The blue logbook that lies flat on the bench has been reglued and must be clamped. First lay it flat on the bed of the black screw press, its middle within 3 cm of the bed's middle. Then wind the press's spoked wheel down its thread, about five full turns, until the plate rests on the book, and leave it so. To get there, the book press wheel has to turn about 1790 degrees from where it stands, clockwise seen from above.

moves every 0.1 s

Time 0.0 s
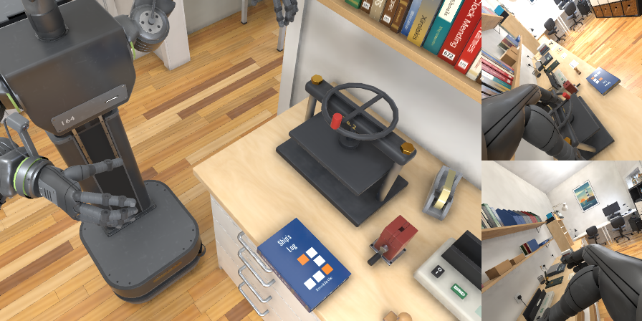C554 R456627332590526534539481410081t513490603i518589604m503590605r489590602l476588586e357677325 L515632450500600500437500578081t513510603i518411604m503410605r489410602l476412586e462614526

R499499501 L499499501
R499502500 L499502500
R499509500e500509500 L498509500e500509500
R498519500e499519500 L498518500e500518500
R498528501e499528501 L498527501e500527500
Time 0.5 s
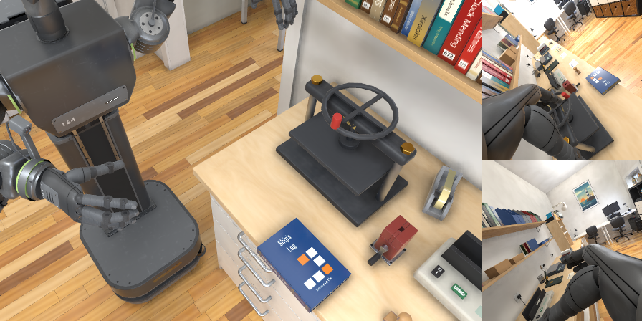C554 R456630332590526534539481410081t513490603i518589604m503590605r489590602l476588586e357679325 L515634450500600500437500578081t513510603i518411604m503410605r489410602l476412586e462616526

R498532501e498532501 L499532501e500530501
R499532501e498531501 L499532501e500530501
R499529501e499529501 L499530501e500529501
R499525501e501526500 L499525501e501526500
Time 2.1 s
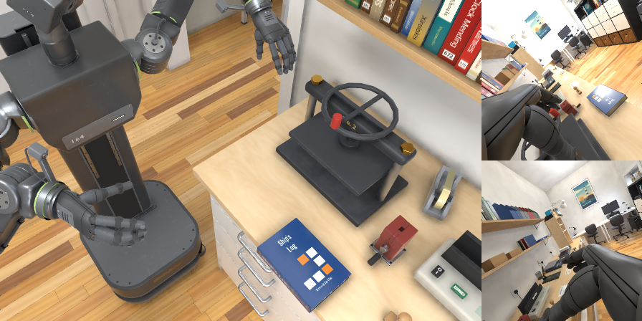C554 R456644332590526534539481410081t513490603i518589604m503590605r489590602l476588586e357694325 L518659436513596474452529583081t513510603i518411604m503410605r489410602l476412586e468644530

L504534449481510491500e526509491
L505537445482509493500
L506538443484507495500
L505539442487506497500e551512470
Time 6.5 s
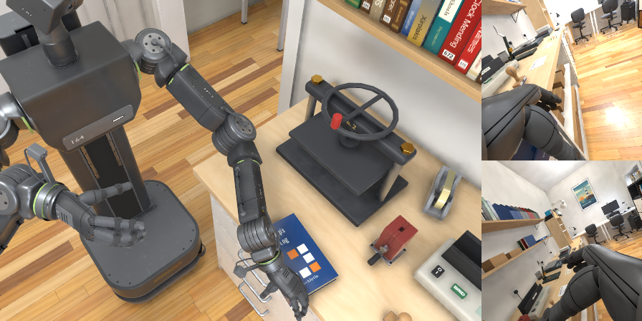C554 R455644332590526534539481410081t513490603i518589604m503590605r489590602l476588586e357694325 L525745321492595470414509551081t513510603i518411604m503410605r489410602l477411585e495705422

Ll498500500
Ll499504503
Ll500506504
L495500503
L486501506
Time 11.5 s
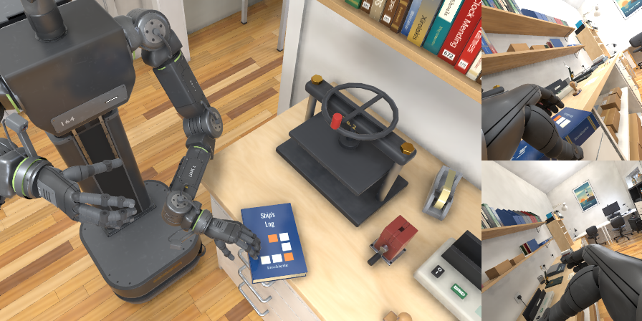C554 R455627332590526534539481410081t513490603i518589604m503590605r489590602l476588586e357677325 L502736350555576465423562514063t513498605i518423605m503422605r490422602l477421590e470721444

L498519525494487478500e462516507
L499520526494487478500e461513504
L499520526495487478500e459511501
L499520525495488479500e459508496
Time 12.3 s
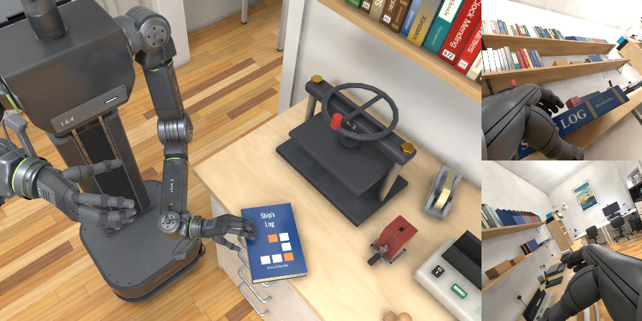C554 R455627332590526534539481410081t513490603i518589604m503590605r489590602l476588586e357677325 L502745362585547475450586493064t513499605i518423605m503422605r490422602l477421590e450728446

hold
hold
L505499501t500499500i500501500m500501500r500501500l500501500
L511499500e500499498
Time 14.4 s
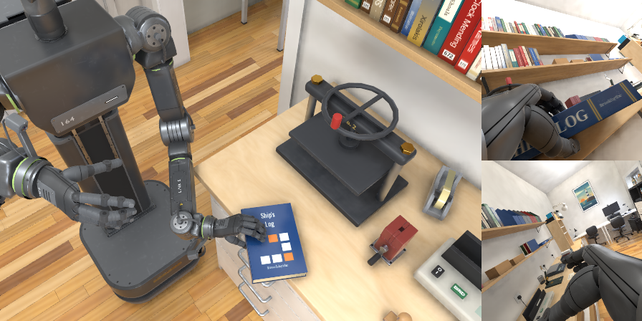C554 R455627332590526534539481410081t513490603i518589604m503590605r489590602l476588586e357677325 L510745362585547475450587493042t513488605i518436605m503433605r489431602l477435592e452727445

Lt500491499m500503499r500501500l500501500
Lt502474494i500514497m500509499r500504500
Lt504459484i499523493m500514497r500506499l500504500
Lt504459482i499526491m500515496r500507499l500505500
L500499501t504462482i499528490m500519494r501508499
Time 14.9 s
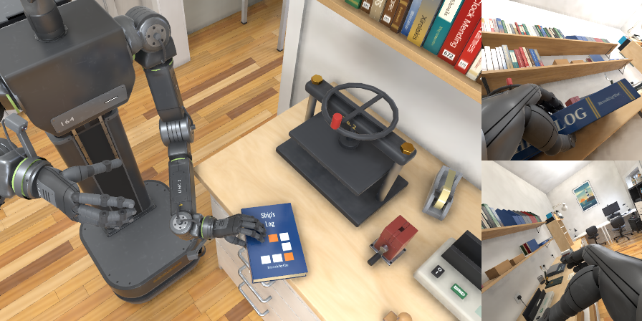C554 R455627332590526534539481410081t513490603i518589604m503590605r489590602l476588586e357677325 L510744362586545475452587493032t513479603i518437605m503432605r489432602l477435592e452727445

L501493501t504464483l500506500
L501486501
L502480501
L503476502
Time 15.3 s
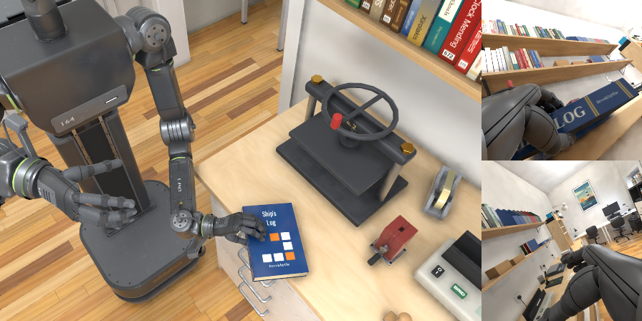C554 R455627332590526534539481410081t513490603i518589604m503590605r489590602l476588586e357677325 L511741362585546475451587493028t513478603i519439605m503436605r490435602l476437592e452727445

L504471502m501516495r500507499l501506500
L506467502
L508463503t505463482m501511497r500505499l501505500
L511461503
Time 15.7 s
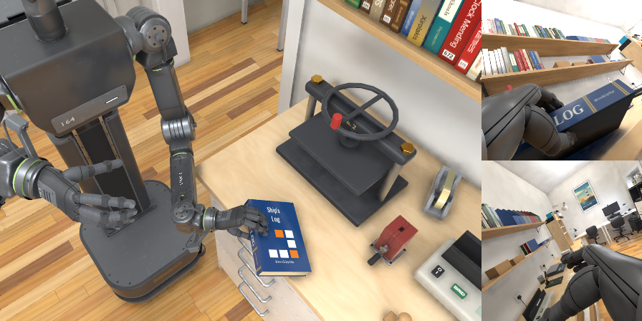C554 R455627332590526534539481410081t513490603i518589604m503590605r489590602l476588586e357677325 L513732362585547475450586493024t513479603i518442605m503441604r490440601l477441592e453728447

L514458504m500508498r500504500l500504499
L516459504l500501500
L513469504
hold
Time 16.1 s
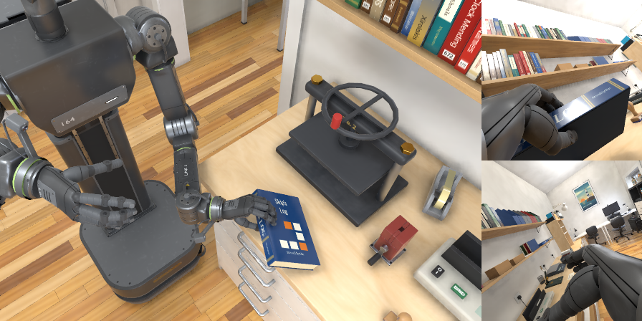C554 R455627332590526534539481410081t513490603i518589604m503590605r489590602l476588586e357677325 L517720363584548475449586493024t515478603i518442605m503442604r490442602l477443592e455727447

Lt502464482m501508497r500504499
L500496502
hold
hold
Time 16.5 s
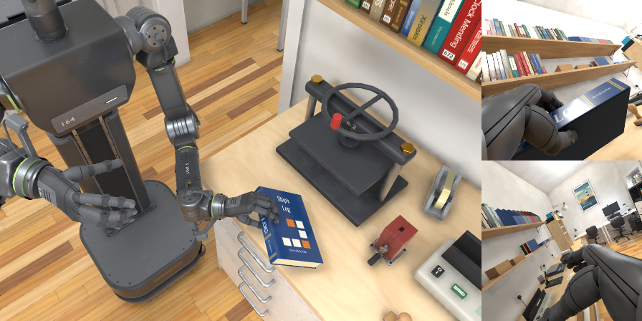C554 R455627332590526534539481410081t513490603i518589604m503590605r489590602l476588586e357677325 L518718363584547475450586492024t515478603i518442605m504442605r490443602l477443592e455727447

L505498517501495499500
L511499534502489500500
L516500547503484500500t500464482i499524490
L519501551503482500500e487504511
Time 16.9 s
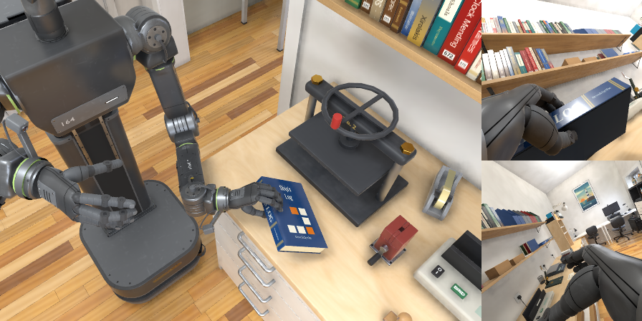C554 R455627332590526534539481410081t513490603i518589604m503590605r489590602l476588586e357677325 L522719373586548486450586489024t515479603i521443605m504442605r490442602l477443592e455728450

L522502551503482500500e488503508
L525503549503481499500e486502503
L527504546502482499500t503462481i493521491m500507497r500504499l500504499e491501499
L530505543502483498500e498500498
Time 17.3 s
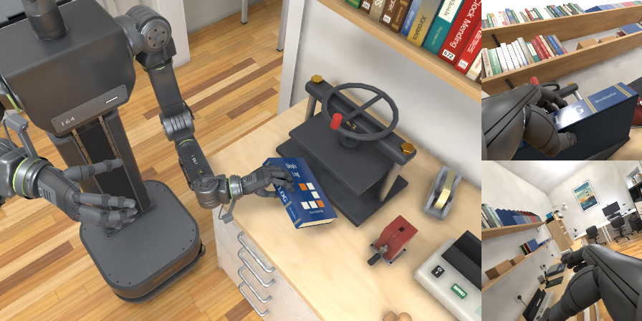C554 R455627332590526534539481410081t513490603i518589604m503590605r489590602l476588586e357677325 L531720389587549504453586481024t513480603i523444605m504442604r490442602l478442592e451729453

L532506538501485498500
L533506534501487498500
L533505530500490499500
L531506526501492500500
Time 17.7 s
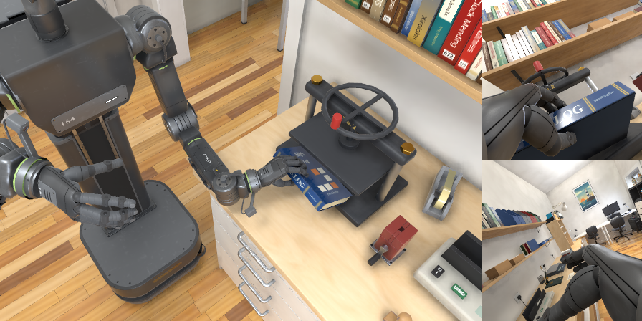C554 R455627332590526534539481410081t513490603i518589604m503590605r489590602l476588586e357677325 L541722400586548516457587476024t513480603i522444605m504443604r490442602l477442591e453728453

L522510519501493502500t504462481i495523490l501502500
L513516511503494505500
L506520506504494507500
L505524503504494508500t503470488i497518493m500505498l501501500e498498486
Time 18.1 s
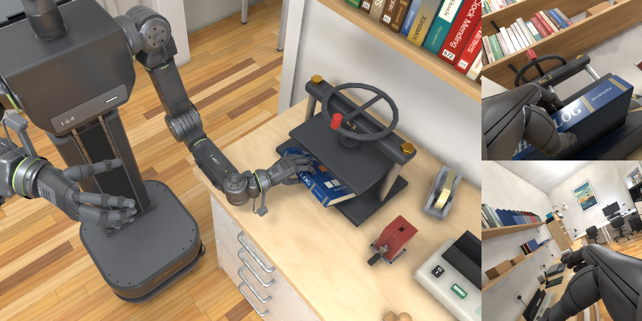C554 R455627332590526534539481410081t513490603i518589604m503590605r489590602l476588586e357677325 L546727404583551524455586475024t513480604i520444604m504443604r490443602l478444592e456728452

L506525504504495508500t501489498i499506499m500501500r500501500l500499500e498498486
L509526506503495509500t501499500i501499501m500499501r500499500
L511524508503495509500t501500500i501499501m500499501r500498500l499498500
L511522509502495509500t500498499
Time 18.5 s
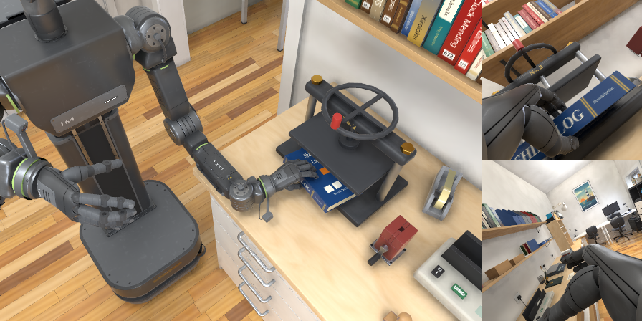C554 R455627332590526534539481410081t513490603i518589604m503590605r489590602l476588586e357677325 L549736406577555531450583476034t513487604i521440605m504440605r490441602l478442592e456727448

L507514507501497507500t500496499i500500499m500500499r500499500l500498500
Lt500497499i500498500m500498500r500496500l500495500
L501502502t500503499i499491500m500491500r500490500l500489500
Lt500507499i499485500m499485500r500487501l500487501
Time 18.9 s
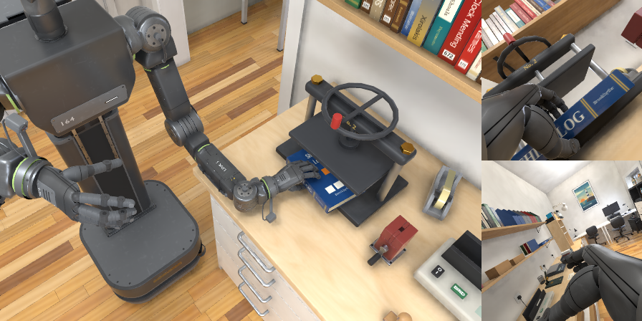C554 R455627332590526534539481410081t513490603i518589604m503590605r489590602l476588586e357677325 L550738407574559533447581476043t513489604i521434605m504434605r490434602l477435592e457726447

Lt500508500i496484499m499484500r500489500
L500500501t500505501i497493500m500494501r500495500
Lt500501501i498501500m500502500l500498499
L498499500t500499501i499505501
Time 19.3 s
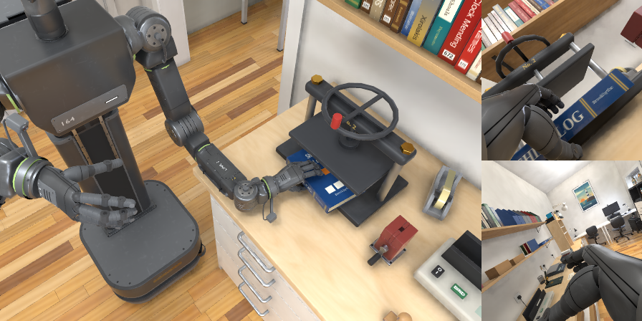C554 R455627332590526534539481410081t513490603i518589604m503590605r489590602l476588586e357677325 L550739407574559533446581476058t513495604i518425605m504425605r490426602l478427592e457726447

L492499495
L484498489t500499500m500501500
L479498484l499497499
L477498482t500499500i500502500m500503501r500503500l499498499
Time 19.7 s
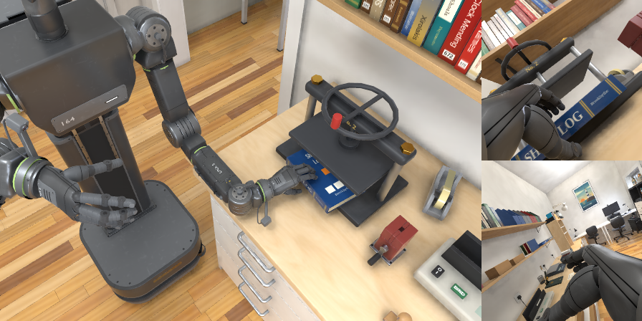C554 R455627332590526534539481410081t513490603i518589604m503590605r489590602l476588586e357677325 L545738403574559533446581476055t513494605i518427606m503427605r490426602l478429593e455727445

L478499481501501498500t500495500i500504500m500505501r500505500l499501499e495499492
L480500482502502496500m500505500r500505500l499501499
L487501487i500504500m500505500r500505500l499500499
L493500493t500496500i500504500m500505500r500505500l499498498
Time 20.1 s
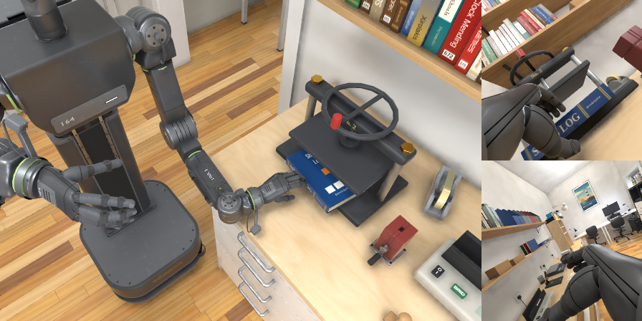C554 R455627332590526534539481410081t513490603i518589604m503590605r489590602l476588586e357677325 L540738398576556533448583478045t513490605i518432606m503433605r490432602l478432594e453726443

Lt500496500i500505500m500505500r500505500l499497498
L499500500500501500500t500496500i500505500m500505500r500505500l499493498
Lt500496500i500506500m500505500r500505500
Lt500496500i500506500m500505500r500505500
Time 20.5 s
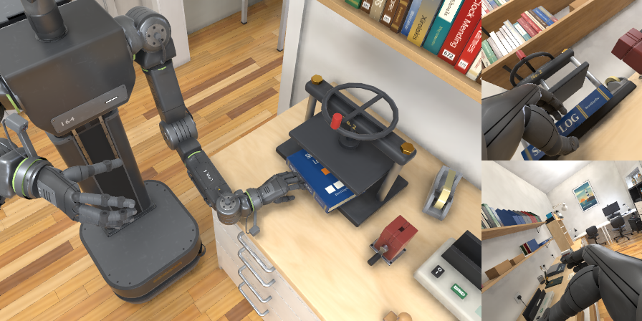C554 R455627332590526534539481410081t513490603i518589604m503590605r489590602l476588586e357677325 L539738397576556532448583478034t513485605i517438606m503439605r490439602l476425591e453726443

Lt500496500i500506500m500505500r500505500
Lt500496500i500506500m500505500r500505500
L500499502t500496500i500506500m500505500r500505500
Lt500495500i500506500m500505500r500505500
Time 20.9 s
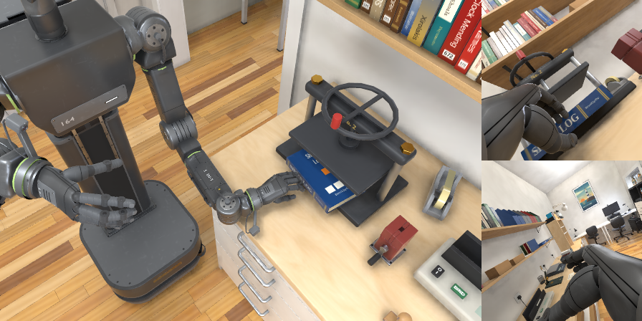C554 R455627332590526534539481410081t513490603i518589604m503590605r489590602l476588586e357677325 L539738397576556532448583478023t513481605i517445606m504445605r490445602l476424591e453726443

L500499503i500506500m500505500r500505500
Lt499495500i500506500m500505500r500505500
Lt499495500i500507500m500505500r500505500
Li500507500m500506500r500505500
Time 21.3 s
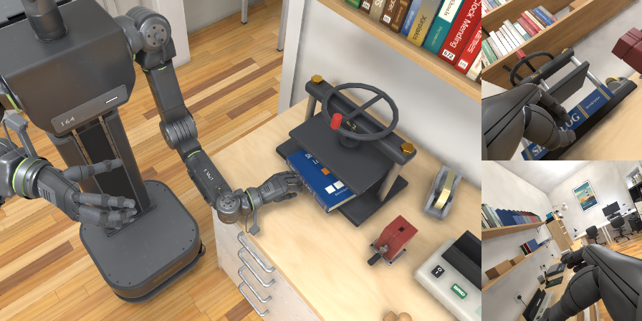C554 R455627332590526534539481410081t513490603i518589604m503590605r489590602l476588586e357677325 L539738398576556532448583478011t512475605i518453606m504451606r490450602l476425591e453726443

Lt500495500i500507500m500506500r500505500
Lt500495500m500506500r500505500
Lt500495500m500505500r500505500
L505499497t500495500
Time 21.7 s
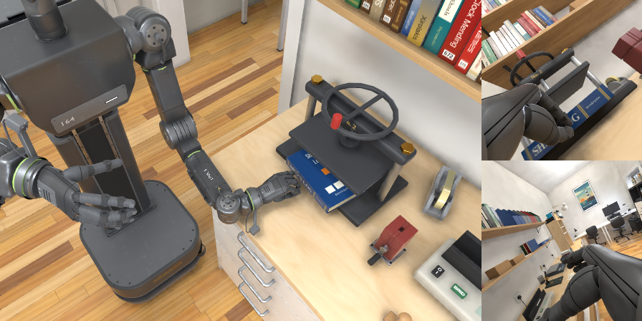C554 R455627332590526534539481410081t513490603i518589604m503590605r489590602l476588586e357677325 L539738398576556532448583478000t512470605i517460605m504457606r490456602l476425591e453726443

L516499490t500495500
L526499487t500494500
L532499489t501495498i500501500m500501499l501501500e520487477
L532499497t502484493i499507497m500504497l501502500e517489482
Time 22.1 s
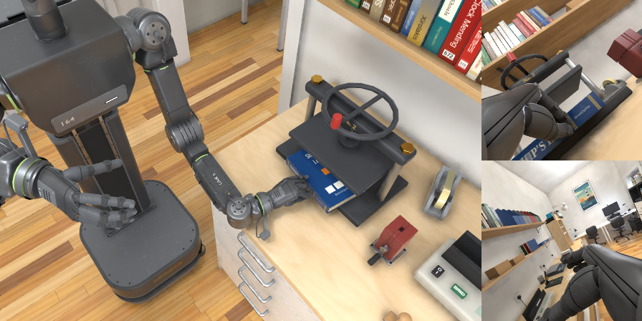C554 R455627332590526534539481410081t513490603i518589604m503590605r489590602l476588586e357677325 L548738394576556532449583479000t512467605i518458605m504459605r490458602l477425592e458724438

L531499505t501493497i500503499m500501499l500501500
L529499512t501495499l500501500
L530499517i500503499l500501500
L531500518t501496499
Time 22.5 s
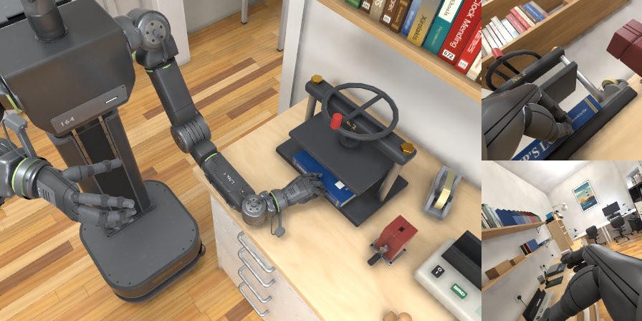C554 R455627332590526534539481410081t513490603i518589604m503590605r489590602l476588586e357677325 L557738397576556532449583478000t512465605i518458605m503459605r490459602l477427592e463722437

L530500518
L525499515l500501500
hold
L507499506i500502499
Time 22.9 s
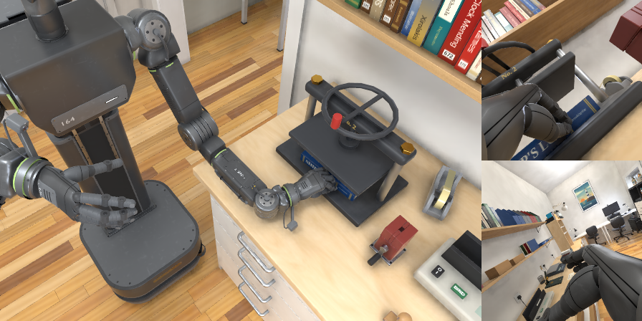C554 R455627332590526534539481410081t513490603i518589604m503590605r489590602l476588586e357677325 L565738401576556532448583478000t512465604i518458605m503459605r490459602l477428592e468720438

Lt501496499
Ll500501500
hold
L498499500
L488498492
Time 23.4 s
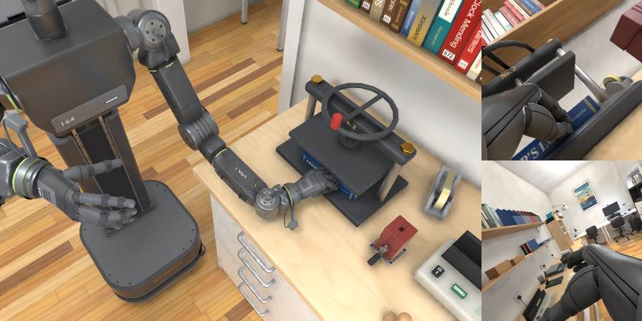C554 R455627332590526534539481410081t513490603i518589604m503590605r489590602l476588586e357677325 L565738401576556532448583478000t512465604i518457605m503459605r490459602l477429592e469720438

L476495483
L469486482501501500500
L467475487502503499500
L470461497504505498500
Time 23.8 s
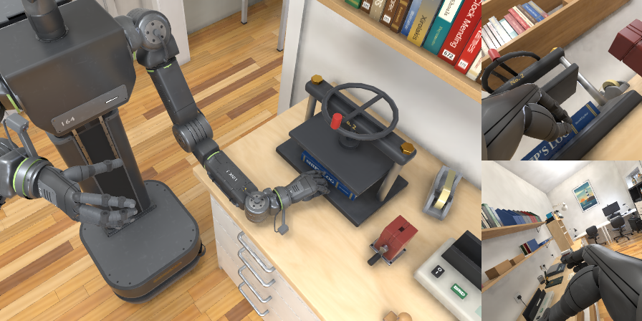C554 R455627332590526534539481410081t513490603i518589604m503590605r489590602l476588586e357677325 L558736397577556532448583479000t512465604i518457605m503459605r490458602l477429592e463722437

L474451506506506498500t500497499
L478444512507507498500t500509501i500491502m499489503r499489503l499496499
L480441514507507498500t500530502i501472503m499473504r499468504l500491498
L484439515506506498500t500543499i501459500m500456501r499456500l499484495
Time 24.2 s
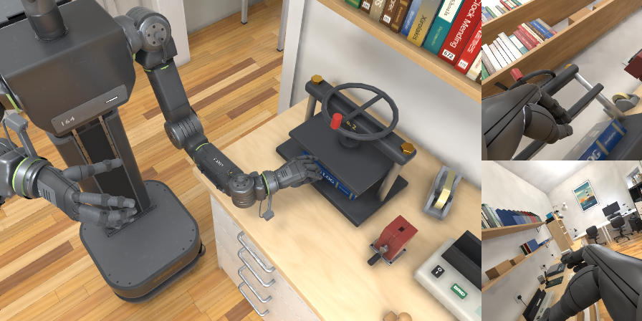C554 R455627332590526534539481410081t513490603i518589604m503590605r489590602l476588586e357677325 L549718398580553529448585489012t512473606i518448608m503449608r489447605l477426591e457726444

L487438514505506499500t500538498i499466498m501465499r501465498l500487495
L490437514504505499500i499477495l500492496e503501505
L491436514504505499500i499490497m500490497r501492497e512499506
L492436514504505499500e516497503
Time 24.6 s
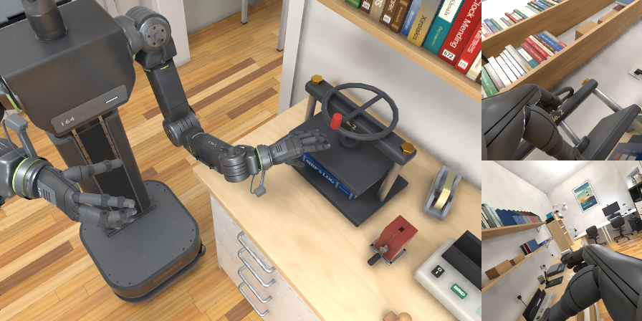C554 R455627332590526534539481410081t513490603i518589604m503590605r489590602l476588586e357677325 L546698402582551527448585497081t512510603i518414605m504414606r490412603l477414587e456727446

L493437514503505500500m500496499r500498499e517495497
L497439516501505502500r500499500
L503442519499504504500
L514448523495503508500
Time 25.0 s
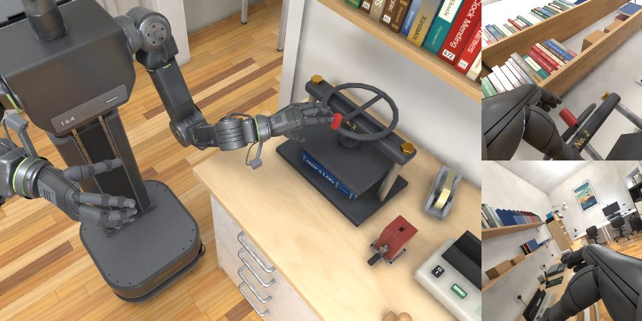C554 R455627332590526534539481410081t513490603i518589604m503590605r489590602l476588586e357677325 L544681406582552524447584501081t512511603i518412605m503410605r490410602l477414587e462724444

L525455527492501512500e530477466
L535467531491499513500
L541479535491498512500
L545489538492497510500
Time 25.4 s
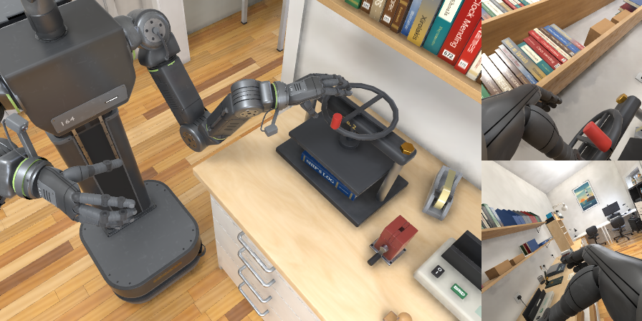C554 R455627332590526534539481410081t513490603i518589604m503590605r489590602l476588586e357677325 L554667415574565518435576495081t512511603i518412605m503410605r490410602l477414587e472717435

L548495541492496508500
L550499542493496507500
L548501541494496507500
L534501530495497505500
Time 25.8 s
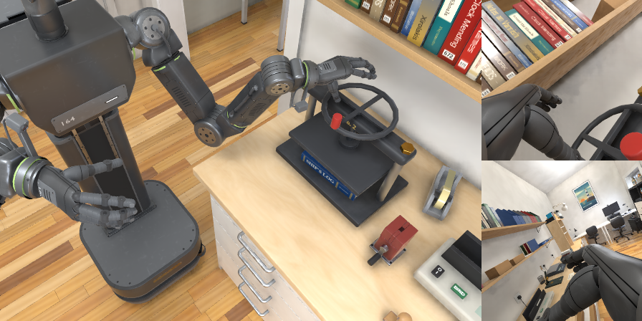C554 R455627332590526534539481410081t513490603i518589604m503590605r489590602l476588586e357677325 L568666426568572515429570487081t512511603i518412605m503410605r490410602l477413586e483711436

hold
L506500507
hold
hold
